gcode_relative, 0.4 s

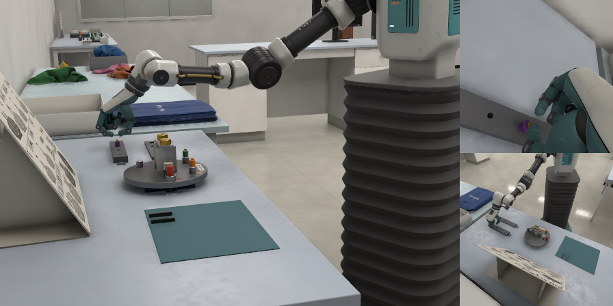R 576 -584 42, 0 0 -100, 76 -64 0, 4, tips 18 33 107, 18 61 108, 6 43 74, -10 40 66, -22 39 59. Base. Camera 1465 806 407, -67 -70 -25, -72 69 -2

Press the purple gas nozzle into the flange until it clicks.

G91 G1 X0.0 Y0.6 Z-10.0 A0.0 B0.0 C0.0 S4.1
